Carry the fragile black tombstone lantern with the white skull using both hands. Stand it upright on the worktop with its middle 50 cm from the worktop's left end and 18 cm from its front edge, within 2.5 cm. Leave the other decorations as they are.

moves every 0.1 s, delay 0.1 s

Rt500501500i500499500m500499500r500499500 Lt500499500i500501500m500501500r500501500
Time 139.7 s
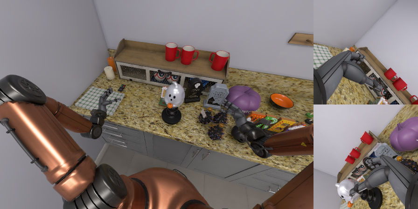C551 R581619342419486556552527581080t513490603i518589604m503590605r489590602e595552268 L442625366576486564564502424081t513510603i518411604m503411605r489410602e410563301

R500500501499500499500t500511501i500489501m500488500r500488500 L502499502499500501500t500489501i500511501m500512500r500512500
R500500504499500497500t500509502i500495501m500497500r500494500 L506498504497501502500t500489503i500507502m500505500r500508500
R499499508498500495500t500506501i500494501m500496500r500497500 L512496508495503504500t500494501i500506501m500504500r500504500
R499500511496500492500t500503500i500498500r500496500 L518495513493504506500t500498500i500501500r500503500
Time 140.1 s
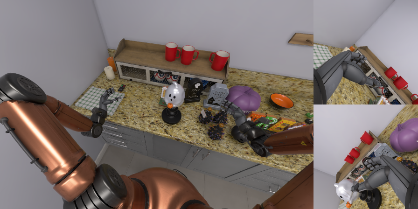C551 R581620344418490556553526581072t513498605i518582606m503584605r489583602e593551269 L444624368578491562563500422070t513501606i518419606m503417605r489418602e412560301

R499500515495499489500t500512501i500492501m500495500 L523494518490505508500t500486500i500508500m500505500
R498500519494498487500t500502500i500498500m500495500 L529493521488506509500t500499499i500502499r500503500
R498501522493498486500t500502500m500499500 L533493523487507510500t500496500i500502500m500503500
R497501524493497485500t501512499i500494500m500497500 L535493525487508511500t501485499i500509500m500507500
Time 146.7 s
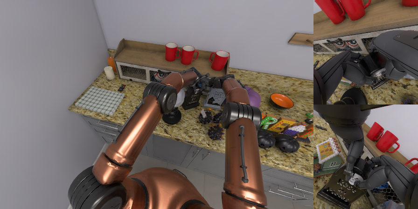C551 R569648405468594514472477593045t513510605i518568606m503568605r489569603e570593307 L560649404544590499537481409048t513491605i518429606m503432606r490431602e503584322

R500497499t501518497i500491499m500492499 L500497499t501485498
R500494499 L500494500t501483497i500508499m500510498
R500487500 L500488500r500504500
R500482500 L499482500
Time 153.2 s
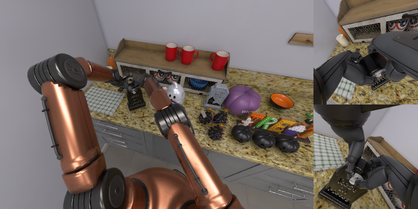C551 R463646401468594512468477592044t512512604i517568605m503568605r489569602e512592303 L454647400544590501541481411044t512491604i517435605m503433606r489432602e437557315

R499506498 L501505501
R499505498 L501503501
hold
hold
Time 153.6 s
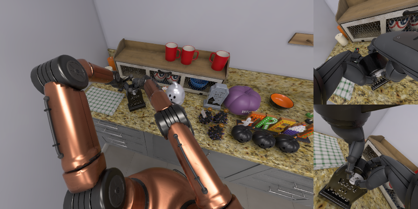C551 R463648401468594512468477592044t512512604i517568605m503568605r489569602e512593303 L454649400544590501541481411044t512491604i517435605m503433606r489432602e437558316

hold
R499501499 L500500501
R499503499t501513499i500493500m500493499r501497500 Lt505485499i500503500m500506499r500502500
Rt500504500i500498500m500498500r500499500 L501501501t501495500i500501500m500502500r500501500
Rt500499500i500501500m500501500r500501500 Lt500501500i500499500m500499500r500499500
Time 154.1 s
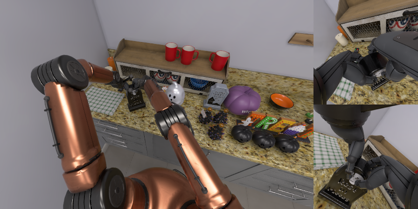C551 R463648402468594512468477592045t512511605i517569605m503568605r489569602e512594304 L454650400544590502541482411045t512491604i517434605m503433606r489432602e437558316

Rt500497500i500503500m500503500r500503500 Lt500503500i500497500m500497500r500497500
Rt500495500i500505500m500505500r500505500 Lt500504500i500495500m500495500r500494500
Rt501491500i500508500m500508500r500508500 Lt501507500i500491500m500491500r500492500
Rt501494500i500506500m500505500r500505500 Lt501506500
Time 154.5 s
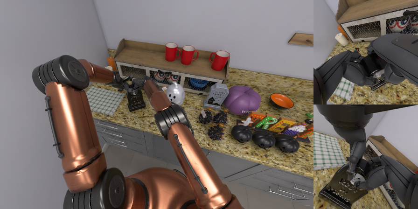C551 R463649401468594512468477592056t512505605i517574605m503574605r489575602e512594303 L454650400544590501541481411056t512497604i517429605m503428606r489426602e437558316

Ri500502500 Lt501505500m500496499
Rt500494500i500505500m500506500r500505500 L500498499t501507499i500493500m500494499r500495500
R501495500t500493500i500505500r500506500 L498492499t501508499i500493500m500494499r500493500
R503488501t500495500 L497485499t501507499m500495500
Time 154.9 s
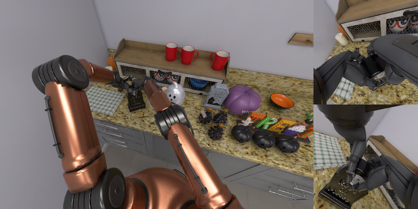C551 R463648401468594512468477592070t513498605i517581605m503581605r489581602e512593303 L453648400544590501541481411073t513506604i517420605m503420605r489420602e437558316

R505482501 L496479498t500501500
R506477501 L494474496t499497501
R511471501 L491469492t499496501
R517466500 L487465488t500497501
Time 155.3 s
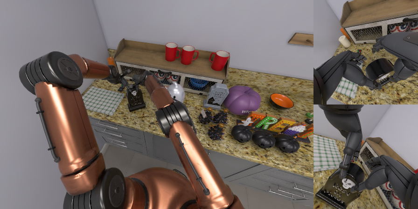C551 R466638402468594512468477592073t513496605i517582605m503582605r489583602e514587303 L451637398544590501541481411075t513506604i517418605m503418605r489417602e435552310

R526463498 L483463481
R533463496 L480463474
R533466495 L480466473
R529472495e514474493 L482471477
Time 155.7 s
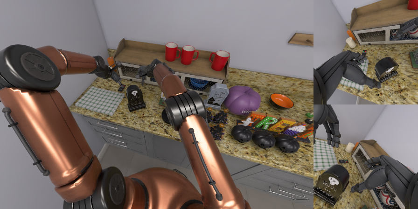C551 R479623401468594513468477592073t513496605i517582605m503582605r489583602e521571300 L442622388544590502541481411074t513504605i517418605m503418605r489417602e431542297

R522480498e510483495 L486479484
R513487499e507490497 L491487490
R507493500e504496498 L496494495
Re501499499
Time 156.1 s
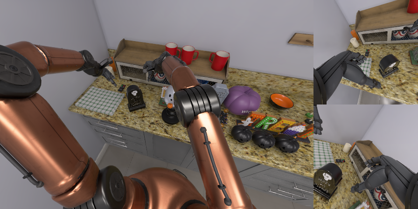C551 R486616400468594512468477592073t513496605i517582605m503582605r489583602e525566299 L438615383544590501541481411074t513504605i517418605m503418605r489417602e430539290

hold
hold
hold
hold
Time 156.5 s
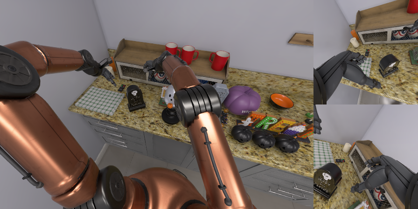C551 R486616400468594512468477592073t513496605i517582605m503582605r489583602e525566299 L438615383544590501541481411074t513504605i517418605m503418605r489417602e430539290

hold
R500500500
hold
hold
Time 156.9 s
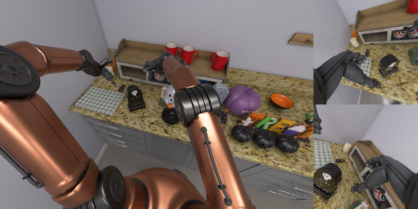C551 R486616401468594512468477592073t513496605i517582605m503582605r489583602e525566299 L438615383544590501541481411074t513504605i517418605m503418605r489417602e430539290

hold
hold
hold
hold
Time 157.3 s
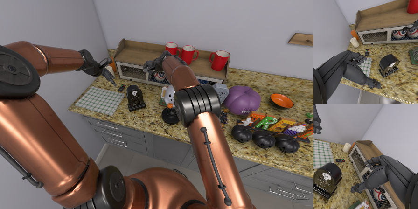C551 R486616401468594512468477592073t513496605i517582605m503582605r489583602e525566299 L438615383544590501541481411074t513504605i517418605m503418605r489417602e430539290

done
